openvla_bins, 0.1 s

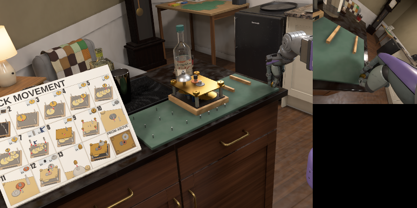R 475 -85 1296, 12 89 44, -16 -42 89, 9, tips 16 35 122, 24 59 122, 6 59 123, -8 29 69, -17 31 61. Base. Camera 599, -12 -89 -45

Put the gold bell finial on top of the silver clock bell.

124 127 128 128 128 128 0 128 128 128 128 128 128 128 128 128 128 128 128 128 128 128 128 128 128
